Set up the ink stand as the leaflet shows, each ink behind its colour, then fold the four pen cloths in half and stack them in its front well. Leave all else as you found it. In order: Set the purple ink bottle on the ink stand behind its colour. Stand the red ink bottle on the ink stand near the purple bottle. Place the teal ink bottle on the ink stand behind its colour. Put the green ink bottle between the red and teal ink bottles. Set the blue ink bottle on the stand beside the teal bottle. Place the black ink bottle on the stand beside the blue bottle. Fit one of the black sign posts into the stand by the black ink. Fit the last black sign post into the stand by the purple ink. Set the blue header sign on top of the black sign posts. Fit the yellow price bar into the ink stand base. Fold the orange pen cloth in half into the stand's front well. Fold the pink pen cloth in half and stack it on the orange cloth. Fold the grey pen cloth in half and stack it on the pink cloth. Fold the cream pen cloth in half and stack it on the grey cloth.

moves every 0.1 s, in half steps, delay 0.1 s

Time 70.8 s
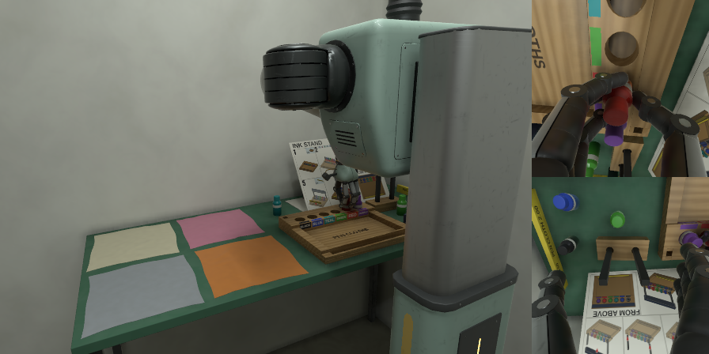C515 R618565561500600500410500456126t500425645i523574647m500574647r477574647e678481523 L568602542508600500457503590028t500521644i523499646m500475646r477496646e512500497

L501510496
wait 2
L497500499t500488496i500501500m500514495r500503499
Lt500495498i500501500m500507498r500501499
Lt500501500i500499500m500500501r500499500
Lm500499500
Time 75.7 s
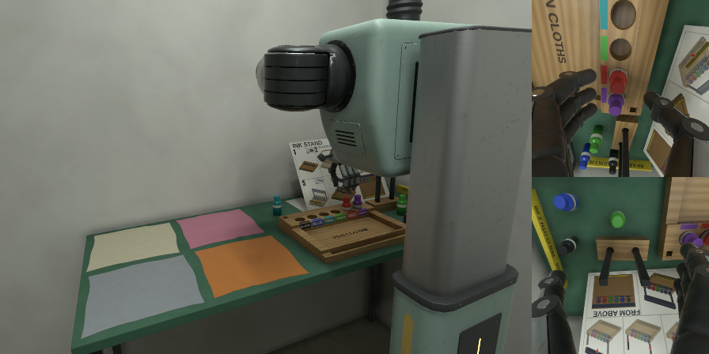C515 R619565561500600500410500456126t500425645i523574647m500574647r477574647e678481523 L563585540508600500457503590055t500537645i523465646m500464646r477465646e504489496

L443500508502492499500
L431498510502490499500
L424498513502488499500
L423502517502488499500e455492488
L425506521502488499500
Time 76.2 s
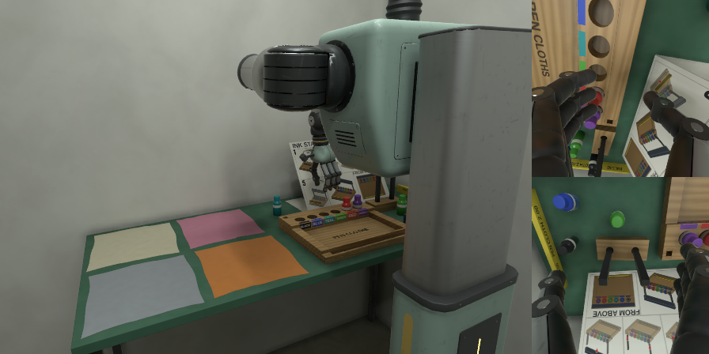C515 R618565561500600500410500456126t500425645i523574647m500574647r477574647e678481523 L546585544508600502448503585055t500537645i523465646m500464646r477465646e492489494

L427508526502488499500
L428510530502488499500
L427512533503488501500
L427512533503486501500
L429512532502486499500
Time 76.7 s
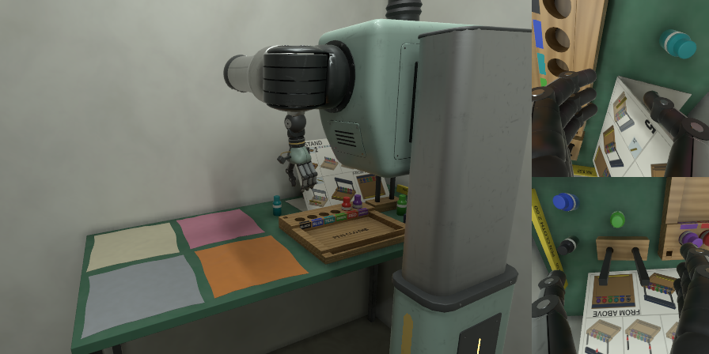C515 R618565561500600500410500456126t500425645i523574647m500574647r477574647e678481523 L526587552508600504438501579055t500537645i523465646m500464646r477465646e483489491

L429512532502488499500
L431514531502488499500
L434520528502488499500
L454544519503492501500
L479566507
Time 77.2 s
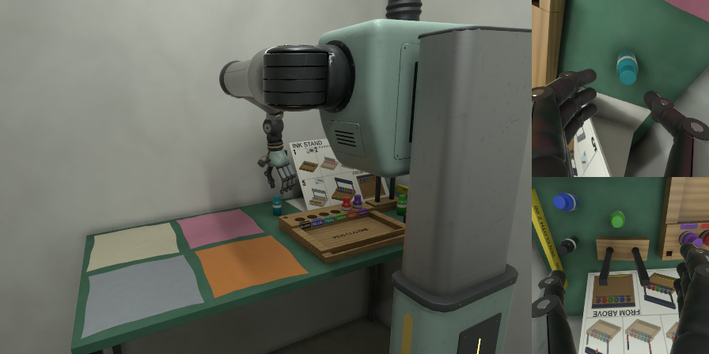C515 R618565561500600500410500456126t500425645i523574647m500574647r477574647e678481523 L507592561508599506430501571054t500537645i523465646m500464646r477465646e480493490

L496566499
L499554498
L499540498
L499530496
L499514498
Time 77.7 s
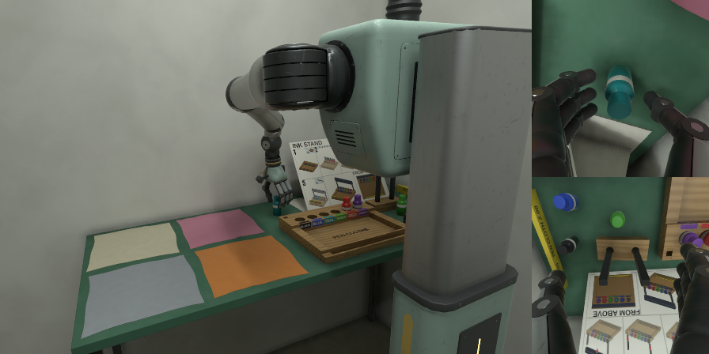C515 R619565561500600500410500456126t500425645i523574647m500574647r477574647e679481523 L506607562507600507429500571054t500537645i523465646m500464646r477465646e483503491

L501504497
hold
hold
Lt500498500i500501500m500501500r500502500
L497498497t500495500i500505500m500505500r500505500
hold
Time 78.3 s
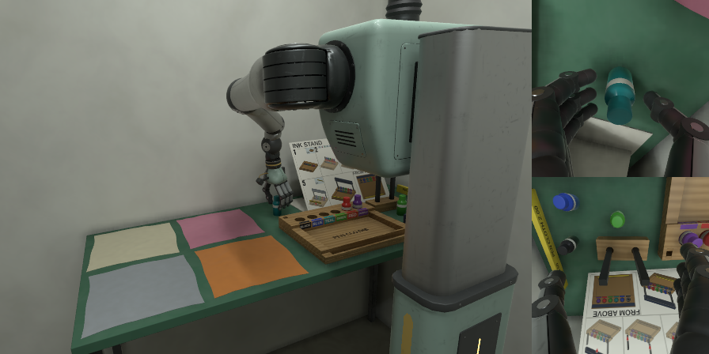C515 R618565561500600500410500456126t500425645i523574647m500574647r477574647e678481523 L506608562507599507429500571054t500536645i523465646m500465646r477466646e484504491

Lt500495500i500505500m500505500r500505500
Lt500495500i500505500m500505500r500505500
Lt500495500i500505500m500505500r500505500
Lt500495500i500505500m500505500r500505500
Lt500495500i500505500m500505500r500505500
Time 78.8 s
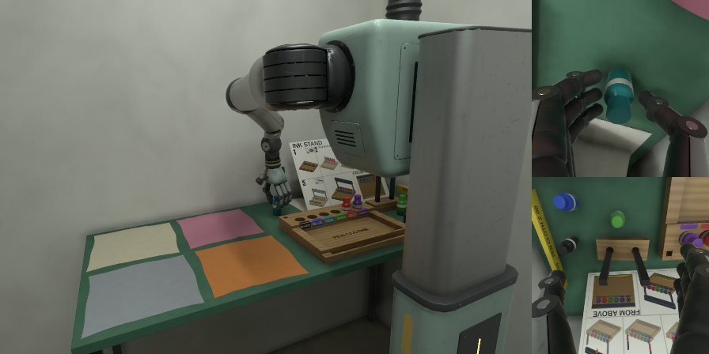C515 R618565561500600500410500456126t500425645i523574647m500574647r477574647e678481523 L506607562507599507429500571040t500530645i523473646m500472646r477473646e483504491

Lt500495500i500505500m500505500r500505500
Lt500495500i500505500m500505500r500505500
Lt500495500i500505500m500501500r500505500
Lt500499500i500505500m500499500r500505500
Li500505500r500505500
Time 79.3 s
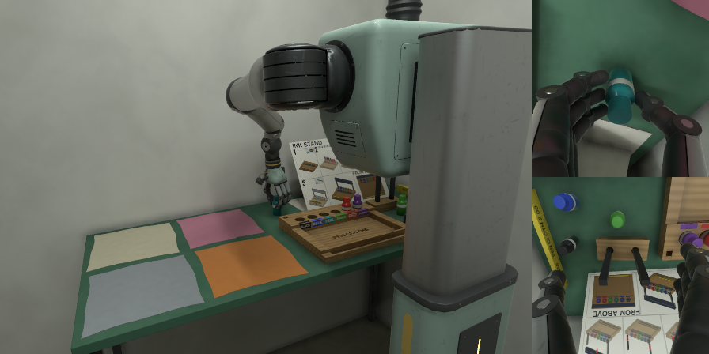C515 R618565561500600500410500456126t500425645i523574647m500574647r477574647e678481523 L506607562507599507429500571031t500524645i523479646m500476647r477480646e483504491

Lt500501500i500505500r500505500
Li500505500r500505500
Li500505500r500505500
Li500505500r500505500
Li500505500r500505500
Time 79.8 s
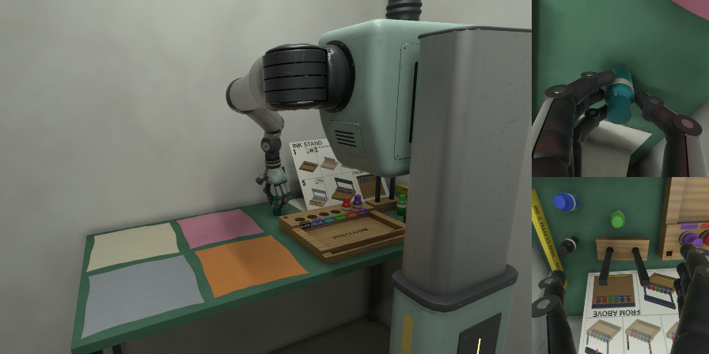C515 R618565561500600500410500456126t500425645i523574647m500574647r477574647e678481523 L506607562507599507429500571032t500525645i523486646m500475647r477487647e483504491

Li500505500r500505500
Li500505500r500505500
Li500505500r500505500
Li500505500r500505500
Lt500495499i500501499m500502500r500501499
